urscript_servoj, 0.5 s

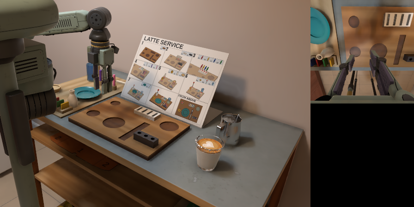R joints -77 104 62 132 60 100 -61, 528 34 134, 0 -1 -100, 0 -100 1, 42. Torso joints 577. Base. Camera -167 -689 546, 74 51 -43, 59 -81 6
servoj([-1.3439, 1.8170, 1.0758, 2.3077, 1.0474, 1.7433, -1.0713])
rq_move(167)
set_torso([0.577])
set_base([0.000, 0.000, 0.0000])

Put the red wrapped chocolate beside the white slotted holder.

servoj([-1.7810, 1.8112, 1.1265, 2.2722, 1.0980, 1.7377, -0.5839])
rq_move(224)
